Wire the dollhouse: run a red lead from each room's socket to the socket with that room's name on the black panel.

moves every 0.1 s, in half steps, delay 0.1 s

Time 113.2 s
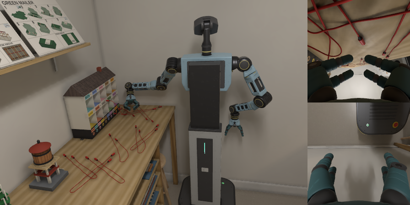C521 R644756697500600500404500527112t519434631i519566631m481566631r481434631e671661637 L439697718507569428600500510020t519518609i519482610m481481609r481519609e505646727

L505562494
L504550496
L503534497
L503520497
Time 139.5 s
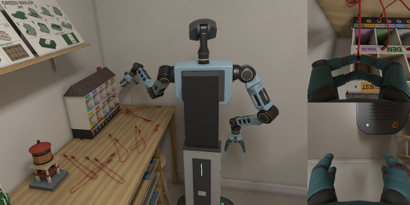C521 R628756641500600500404500527112t519434631i519566631m481566631r481434631e655661581 L422650745431569520473500404002t519508609i519490609m481495607r481505608e493645673

L503498497
hold
hold
hold
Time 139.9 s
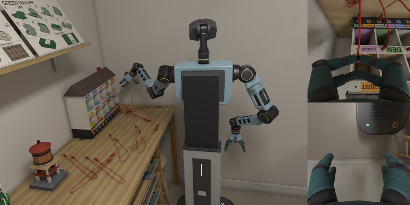C521 R628756641500600500404500527112t519434631i519566631m481566631r481434631e655661581 L422650745431570519473500404002t519508609i519490609m481495607r481505608e493644673

L494520500499500499500
L487544505498500496500
L478560509
L472560515498500496500i500513490m500509493r500491493
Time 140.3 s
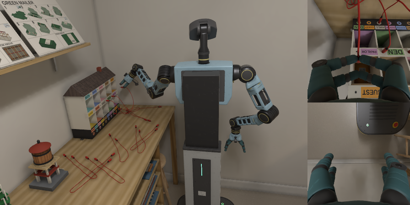C521 R628756641500600500404500527112t519434631i519566631m481566631r481434631e655661581 L421654746432571519473500404002t519508609i519490609m481495607r481505608e492644673

L471550514498500496500t500491494i500514488m500511491r500489491
L472538512t500490492i500516485m500513489r500487488
L476524508500500497500t500488490i500518483m500514486r500486486
L480514506t500487489i500519481m500516485r500484484
